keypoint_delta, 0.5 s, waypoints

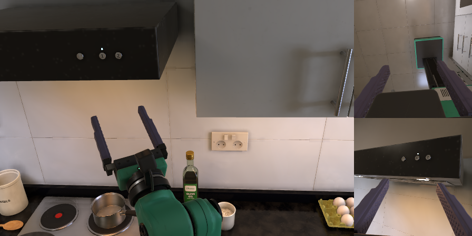R -120 256 531, -38 -43 82, 91 0 42, 80. L -73 428 -31, 0 100 0, 9 0 100, 80. Camera 941, -2 44 90, 100 4 0

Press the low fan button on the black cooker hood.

R500500500500502502500502501 L499500501500500500500500500
